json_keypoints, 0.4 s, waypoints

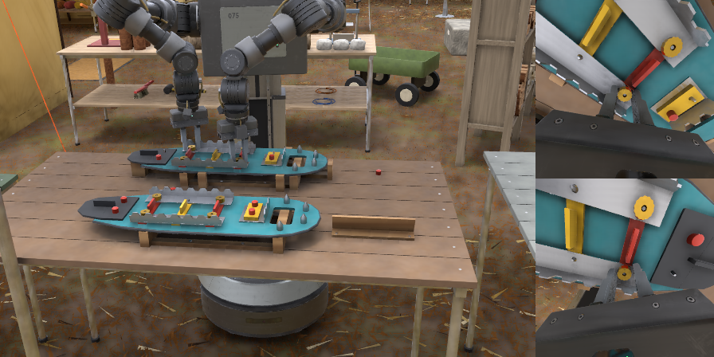R 368 -203 73, 0 0 -100, 33 -94 0, 29. L 483 -47 72, 0 0 -100, -34 94 0, 25. Base. Camera 2114 61 734, -91 -1 -41, 0 100 -3
{"right": {"points": [367.9, -202.7, 193.0, 360.0, -179.7, 72.9, 376.5, -226.3, 73.1]}, "left": {"points": [483.7, -47.4, 192.4, 475.6, -25.9, 72.4, 490.9, -68.5, 72.3]}, "base": [0.0, 0.0, 0.000]}

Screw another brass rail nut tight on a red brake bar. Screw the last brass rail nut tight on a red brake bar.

{"right": {"points": [367.9, -203.1, 195.4, 357.9, -177.0, 75.3, 378.5, -229.4, 75.4]}, "left": {"points": [483.6, -47.5, 194.3, 472.8, -21.0, 74.4, 493.3, -73.5, 74.2]}, "base": [0.2, 0.0, 0.000]}
